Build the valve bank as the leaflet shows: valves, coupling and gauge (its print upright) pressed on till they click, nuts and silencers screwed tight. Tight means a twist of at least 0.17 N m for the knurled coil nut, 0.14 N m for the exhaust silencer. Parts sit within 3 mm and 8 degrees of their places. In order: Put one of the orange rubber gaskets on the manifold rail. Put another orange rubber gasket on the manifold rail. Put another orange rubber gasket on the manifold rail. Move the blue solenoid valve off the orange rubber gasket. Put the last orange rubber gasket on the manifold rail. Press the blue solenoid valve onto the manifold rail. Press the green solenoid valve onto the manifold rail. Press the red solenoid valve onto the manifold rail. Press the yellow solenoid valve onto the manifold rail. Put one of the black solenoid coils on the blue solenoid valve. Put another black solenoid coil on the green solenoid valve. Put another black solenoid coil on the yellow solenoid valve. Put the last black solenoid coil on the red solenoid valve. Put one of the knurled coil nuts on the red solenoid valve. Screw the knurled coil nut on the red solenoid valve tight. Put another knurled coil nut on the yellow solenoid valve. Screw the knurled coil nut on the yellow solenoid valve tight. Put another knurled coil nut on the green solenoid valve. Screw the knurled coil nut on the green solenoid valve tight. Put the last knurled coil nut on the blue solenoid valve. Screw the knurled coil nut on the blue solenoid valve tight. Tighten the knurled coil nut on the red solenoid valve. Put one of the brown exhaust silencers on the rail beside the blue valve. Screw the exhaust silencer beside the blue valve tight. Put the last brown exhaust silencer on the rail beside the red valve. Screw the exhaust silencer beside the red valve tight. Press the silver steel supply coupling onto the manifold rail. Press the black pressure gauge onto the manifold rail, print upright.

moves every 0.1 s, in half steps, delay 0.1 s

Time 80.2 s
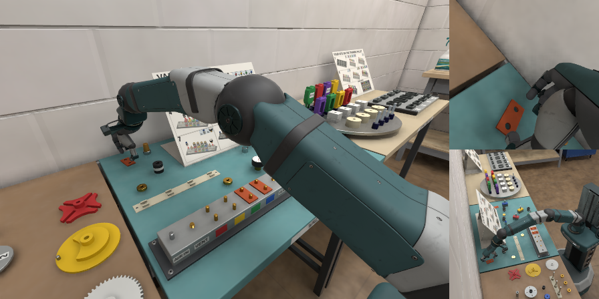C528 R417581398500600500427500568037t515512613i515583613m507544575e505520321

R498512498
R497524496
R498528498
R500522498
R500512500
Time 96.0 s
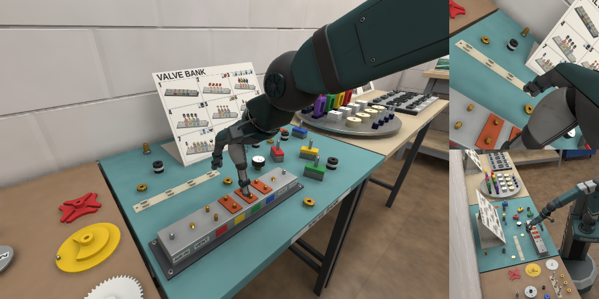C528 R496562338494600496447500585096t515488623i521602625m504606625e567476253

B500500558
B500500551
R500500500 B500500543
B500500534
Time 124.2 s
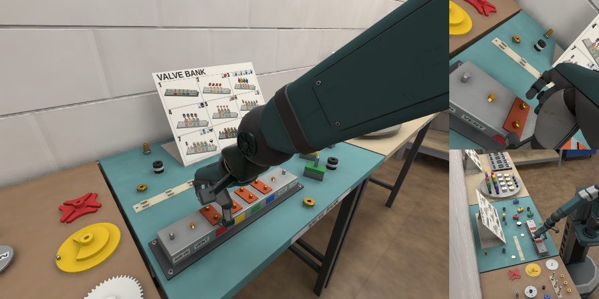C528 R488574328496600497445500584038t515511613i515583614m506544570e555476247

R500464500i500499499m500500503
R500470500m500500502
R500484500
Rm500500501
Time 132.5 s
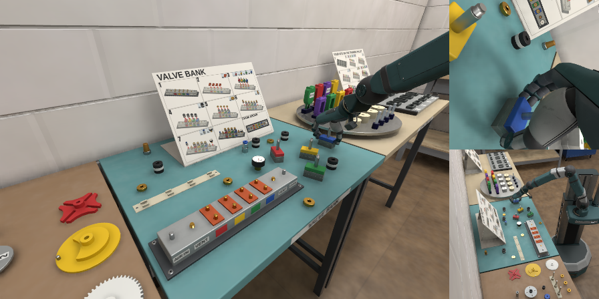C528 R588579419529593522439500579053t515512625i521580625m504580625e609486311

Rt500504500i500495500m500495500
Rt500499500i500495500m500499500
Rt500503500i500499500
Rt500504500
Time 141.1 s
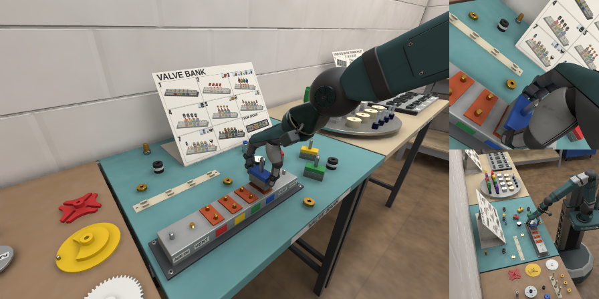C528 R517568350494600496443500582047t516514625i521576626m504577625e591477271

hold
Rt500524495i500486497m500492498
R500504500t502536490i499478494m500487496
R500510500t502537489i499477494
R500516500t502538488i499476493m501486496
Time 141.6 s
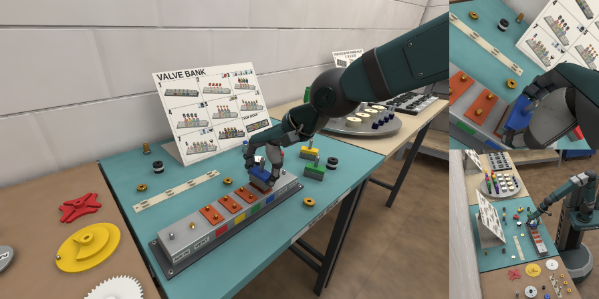C528 R517569350494600496443499582046t515515624i520576625m504576625e591477271

R500520500i500476494
R502522500
R502526500
R500528500
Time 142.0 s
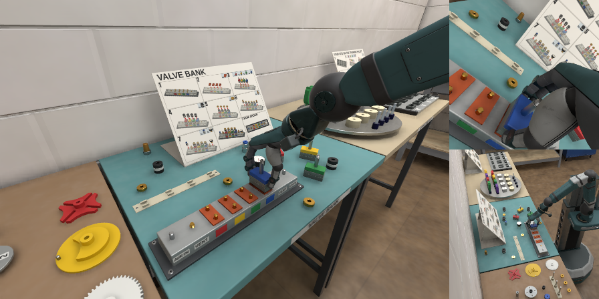C528 R517570350493600497443499582046t515515624i521575625m505576625e591477272

R500524500
R500518498
R500512500
R500502500
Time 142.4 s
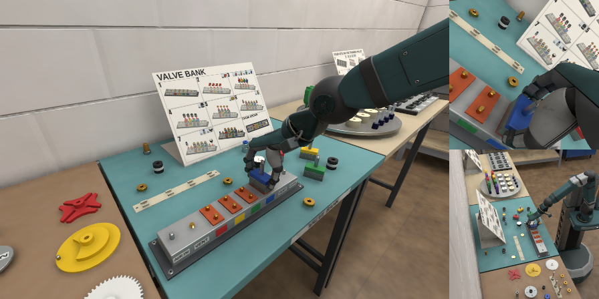C528 R517571351493600496443499582046t515515624i521575625m505576625e590477272

R500496500
R500490498
R500490498
R500490500
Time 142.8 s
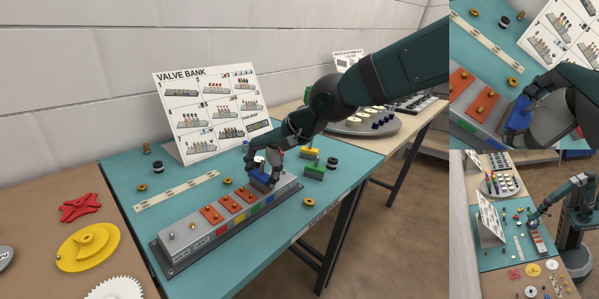C528 R517570350494600496443500582046t515515624i521575625m505577625e591477272

hold
hold
R500496500t502520497i499487498m500493499
R500502500t500501500i500500501m500499500
Rt500498500i500502500m500502500
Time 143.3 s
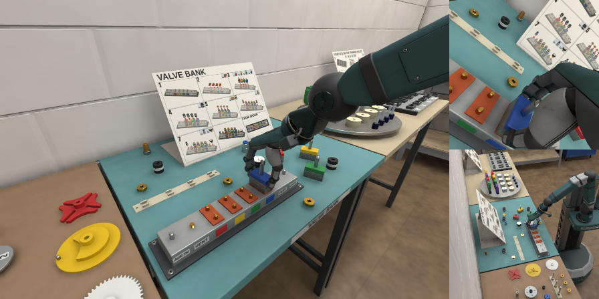C528 R517570351494600496443500582047t515514624i521576626m505577625e590477272

Rt500497500i500504500m500504500
R502500498t500491499i500510499m500510499
R502494500t500493500m500508500
R507478503502498498500t500497500i500505500m499504500
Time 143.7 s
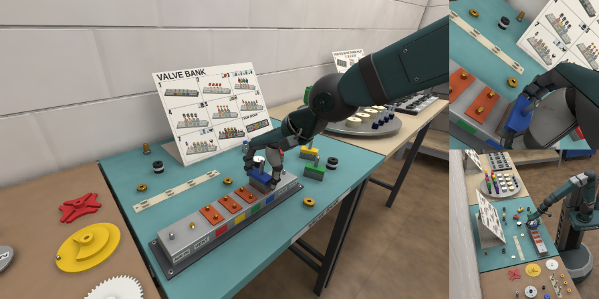C528 R517570350494600496443500582061t515508624i521583626m505584625e591477271

R514462507505496497500t500501500m499500500
R534460517512490491500t500502500i500499500
R553466530519484486500
R567482537523480481500t500501500
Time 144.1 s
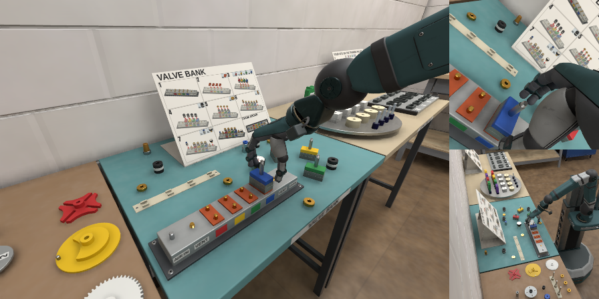C528 R520564352496600500440498580064t515507624i521586626m504586625e593476269

R571492536523480481500
R572500534522482479500
R574500532524482479500
R575502527524482477500
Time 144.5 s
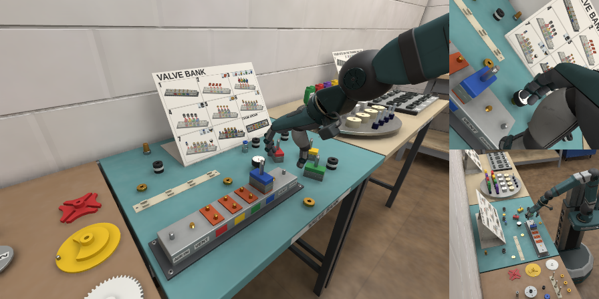C528 R536561361510598518428494569063t515508624i521585625m504586625e598476265

R576502523522482477500
R574504519520484477500
R567506519520486477500
R552506514515488483500
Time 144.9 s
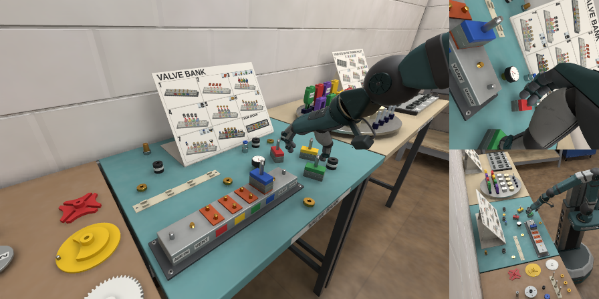C528 R549562365520592533420496560063t515508624i521585625m504586625e600475262

R537508511509492486500
R522508506505496493500
R511508504
hold
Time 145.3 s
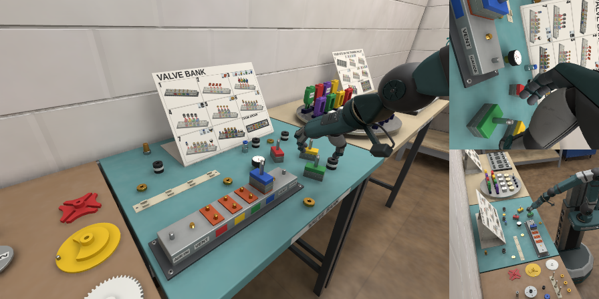C528 R557563367527587542416500554063t515508624i521585625m504586625e601475261

R502502502500500500500
hold
hold
R497520507
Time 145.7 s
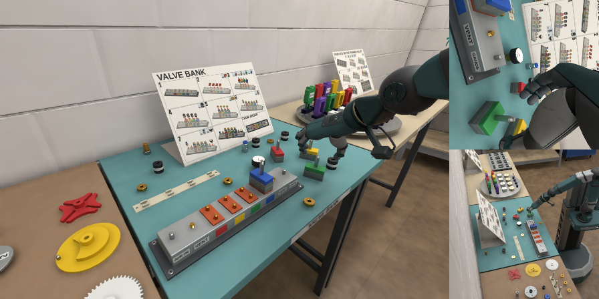C528 R558564368527587542416500554063t515508624i521585625m504586625e601475261

R495540515498502500500
R500558518
R506562517500504500500
R508554511
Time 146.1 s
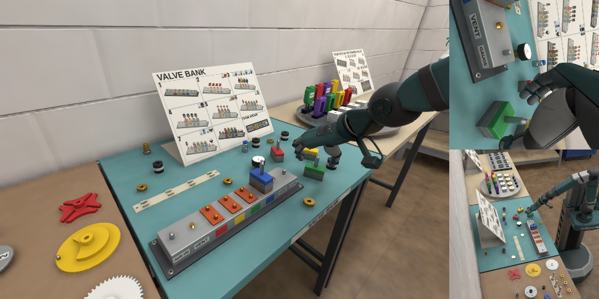C528 R558574371528587541417500556063t515508624i521585625m504586625e597476269

R506540507
R503520504
hold
hold
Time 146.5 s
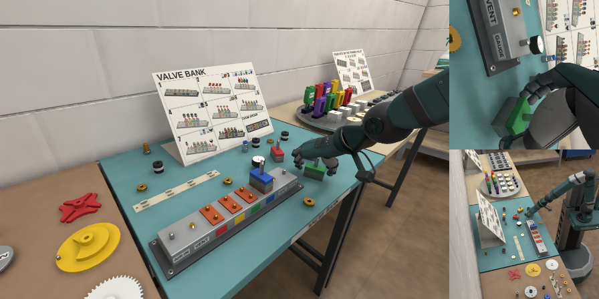C528 R558579372528587541417500556063t515508624i521585625m504586625e596477273

hold
Rt500506500i500495500m500495500
hold
Rt500506500i500495500m500495500
Rt500505500i500495500m500495500
Rt500499500i500495500m500495500
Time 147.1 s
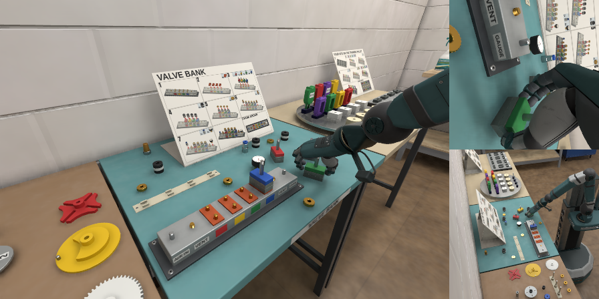C528 R558579372528587541417500556052t515513624i521580625m504580625e596477273

Ri500499500m500495500
Rt500503500i500499500m501500500
Rt501506500i500499500m500501500
R500500502495506505500t501507500i500498500
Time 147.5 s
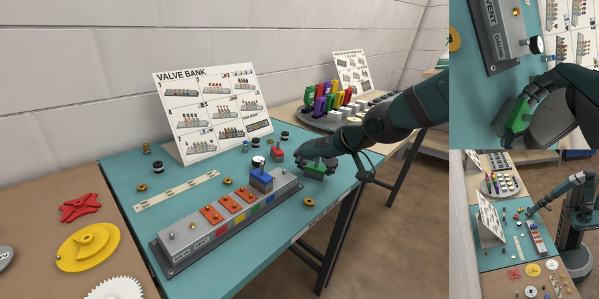C528 R558579372528587541417500556050t515513624i521578625m504578625e596477273

R501498504488516511500m500499500
R501498506482524514500i500497500
R501500504481526516500t500504500
R501500504481528516500
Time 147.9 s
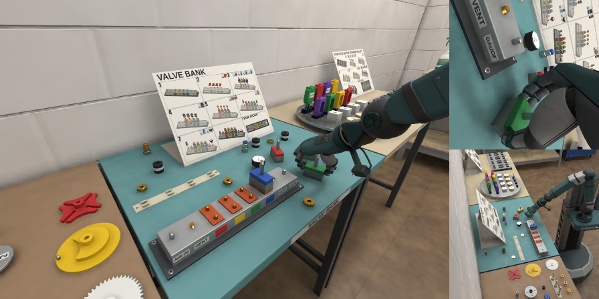C528 R559579372525592530425500566049t515514624i521578626m504579625e595477274

R503500504483530518500
R503500505485530517500
R503500504485530517500
R503500504488530519500
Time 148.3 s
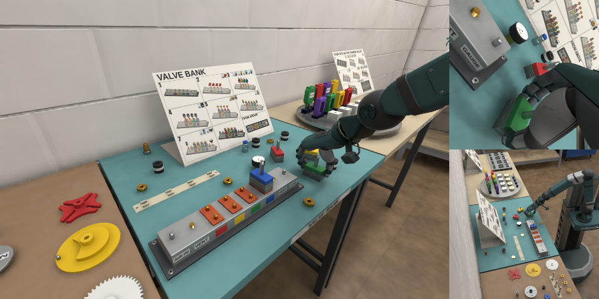C528 R559579372518597514440500580049t514514624i521578626m504579626e595477276

R503500504488530519500
R505500503490530519500
R505500503492530520500
R504500501492532520500
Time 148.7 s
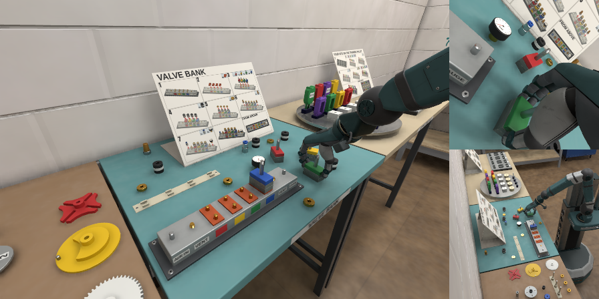C528 R559579373506600503458500591049t514514624i521578626m504579626e595477277

R504502501494532520500
R504502501494530520500t502504500
R504502501496530521500
R504504499497524517500
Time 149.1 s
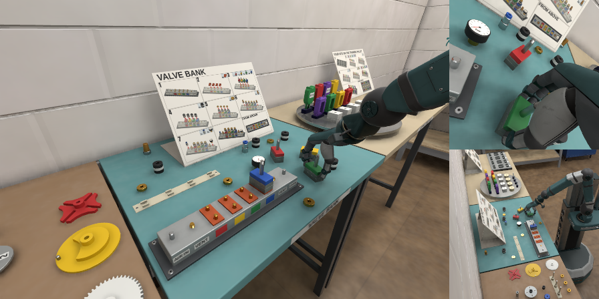C528 R559579373492600498479500598049t515514624i521578626m504579626e596477277

R502506500
R502508500
R500510500500500500500
hold
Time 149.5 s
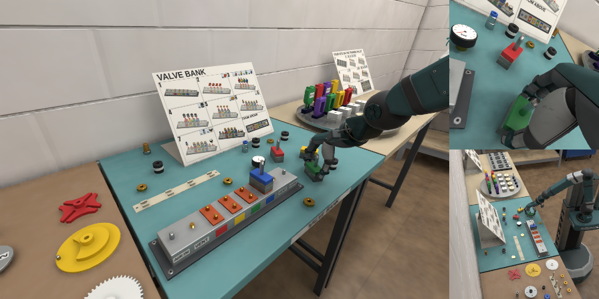C528 R559580373486599499488500599049t516514625i521578626m504579626e596477277

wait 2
R500502500t500508499i499495499m500497499
R500500500t500513499i499492499m500496499
Rt500514498i500491499m500495499
Rt501514498m500495499
Ri500491499
R500498500t500514498
R500494500
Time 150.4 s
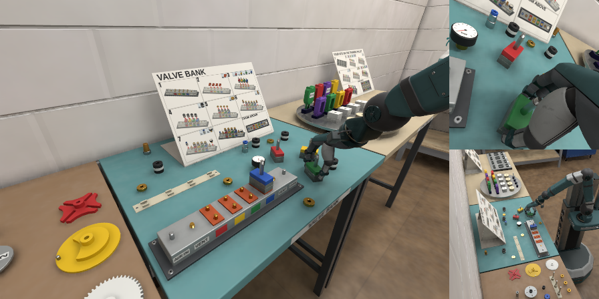C528 R559581373486599499488500599047t516515624i521577626m504578625e596477277

R500486500
R500468500
R500446500
R500420500
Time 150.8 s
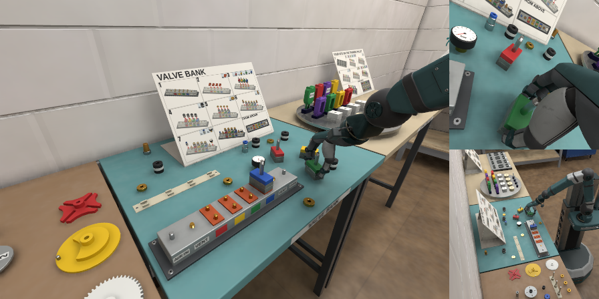C528 R559576373486599499487500599047t515515624i521577626m504578625e597477273

R500404500
R491398498500498500500
R478402492500494500500
R449424482500488500500
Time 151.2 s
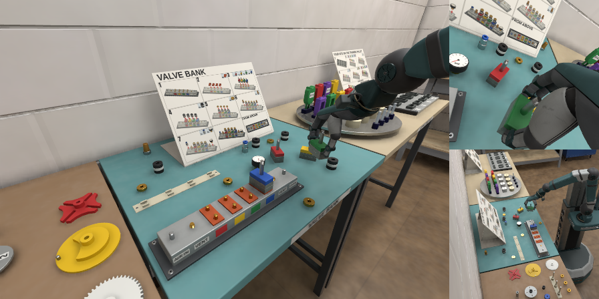C528 R558557372486599499487499599047t515515624i521577626m504578625e599476265

R423450473498482500500
R405478467498476500500
R400492460500474500500
R398500452500474500500
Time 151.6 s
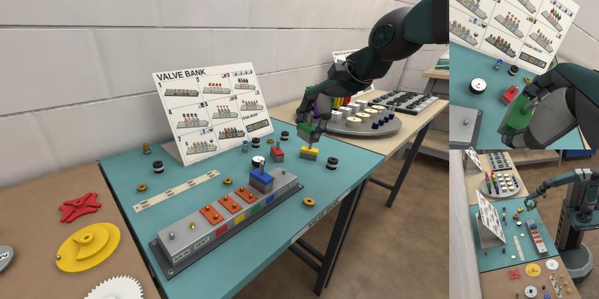C528 R543548367487599497473500596047t515515624i521577626m504578625e599476264

R401500447500476500500
R402502443498476500500
R405502438500476502500
R408508433500476502500
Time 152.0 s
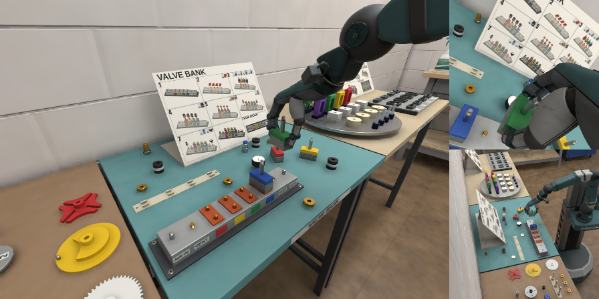C528 R524548356488599494457500590047t515515624i521577626m504578625e597476265

R414520432500476500500
R431546445498482500500
R451566461498488502500
R472566475500494502500
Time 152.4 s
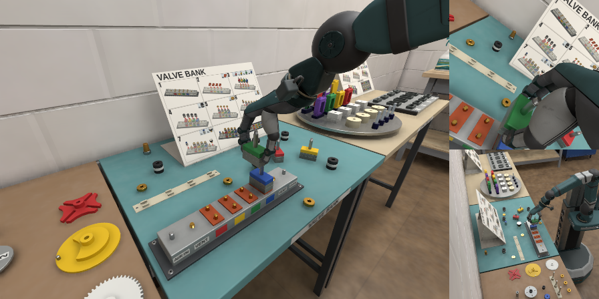C528 R511552346489599493445500583047t515515624i521577626m504578625e594476266

R487548488
R497528495
R500516498
R498506498500500500500
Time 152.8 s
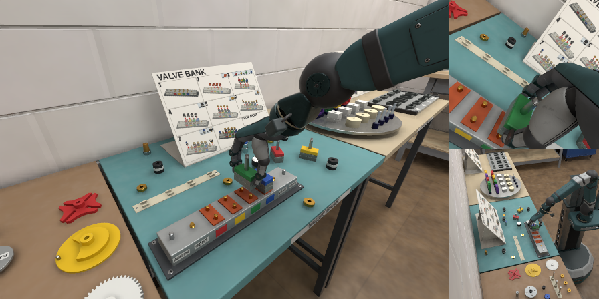C528 R507563343488599492443500582047t515515624i521577626m504578625e591477269

hold
hold
hold
R502508500
R502518500
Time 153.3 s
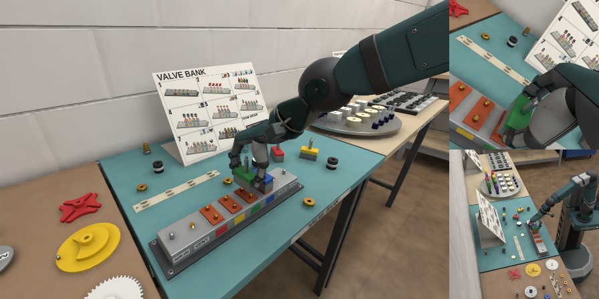C528 R507564343488599492443500582047t515515624i521577626m504578625e591477269

R502520500
R502514500
R502510500
R500510500
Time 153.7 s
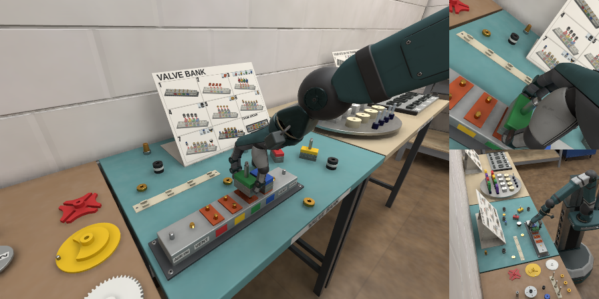C528 R507567343488599492443500582047t515515624i521577626m504578625e590477270

R500510500
R500506500
R500504500
R500504500
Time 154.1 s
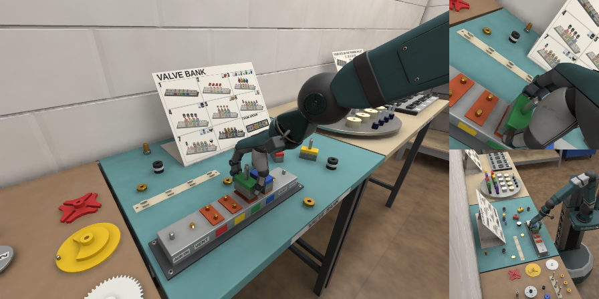C528 R507568343488599492443499582047t515516624i521577626m504578625e589477271

hold
hold
Rt501523495i499485497m500492498
R500504500t503535490i499477494m500487497
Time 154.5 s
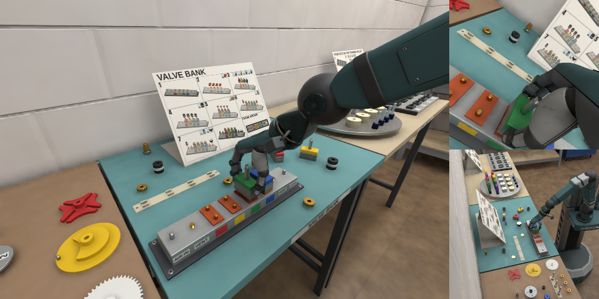C528 R507569343488599492443499582047t515516624i521577626m504578625e589477271

R500510500t503536489i499476494
R500516500t503537489i499475494m500486497
R500520500
R500524500
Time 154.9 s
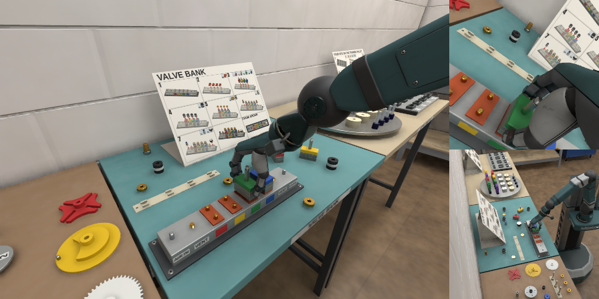C528 R507570343488599493443499582046t515516624i521576625m504577625e589477271

R500526500
R500528500
hold
hold
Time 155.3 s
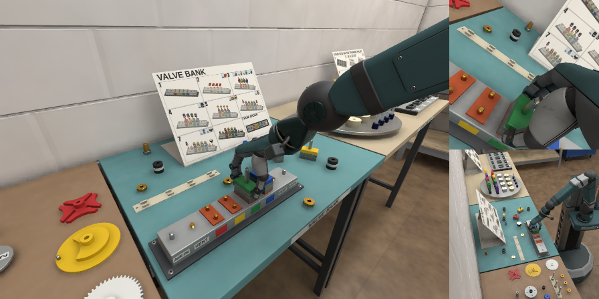C528 R507571343487599493443499582046t515516624i521576625m504577625e588477272

R502512500
R502504500
R500496500
R502492500
